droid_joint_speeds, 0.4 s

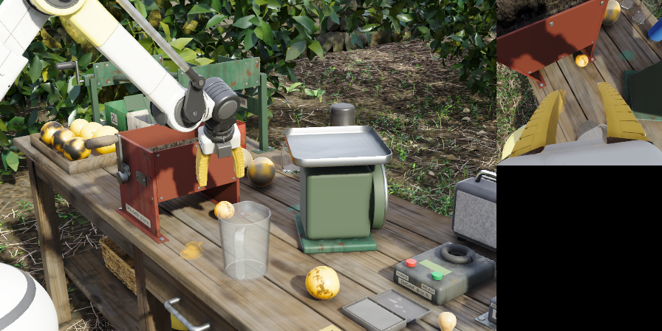R joints 86 44 138 26 73 -72, 186 -656 1003, 44 -26 -86, -33 -94 11, 72. Torso joints 217. Camera -1036 99 1545, 78 -53 -34, -57 -82 -3

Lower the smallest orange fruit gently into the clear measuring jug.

[-0.22, 0.46, 0.11, -0.07, -0.23, 0.06, 0.35, 0.000]
